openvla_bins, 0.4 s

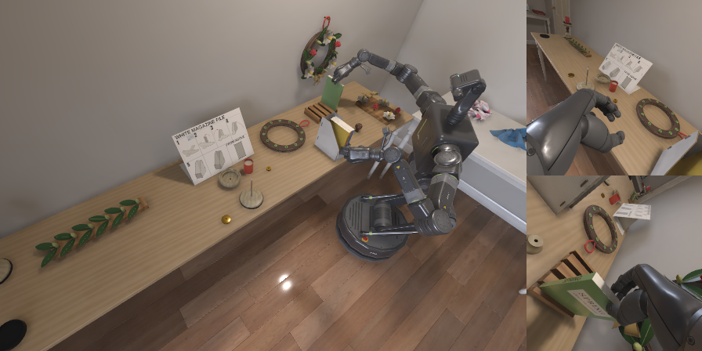R 500 -639 1708, -29 30 91, -80 44 -40, 10, tips 13 34 124, 20 59 125, 1 58 125, -10 40 61, -21 40 55. L 402 -127 1204, -20 -22 96, 98 -15 17, 24, tips 15 -27 124, 24 -66 126, 7 -67 126, -10 -40 66, -21 -39 59. Base. Camera 1961, 4 -62 -78

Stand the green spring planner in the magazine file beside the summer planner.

135 95 64 128 128 128 0 125 120 134 129 133 131 128 133 132 128 129 125 127 129 125 128 128 128 128 128 128 65 128 128 128 128 128 128 128 128 128 128 128 128 128 128 128 128 128 128
